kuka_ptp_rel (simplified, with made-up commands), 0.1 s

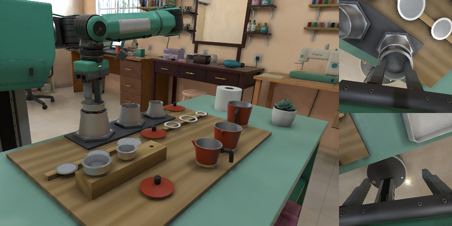R joints 109 52 -80 133 -65 100 -97, 380 -197 266, 1 0 -100, 0 -100 0, 110. L joints 105 47 -102 130 -83 83 -67, 428 167 134, 0 0 -100, 53 -85 0, 39. Torso joints 594. Base. Camera 1099 -144 337, -69 65 -31, 67 74 6

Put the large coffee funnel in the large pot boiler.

L: PTP_REL {A1 -0.33, A2 -0.02, A3 -0.17, A4 0.02, A5 -0.44, A6 -0.18, A7 0.07}
L: GRIP(42.5)
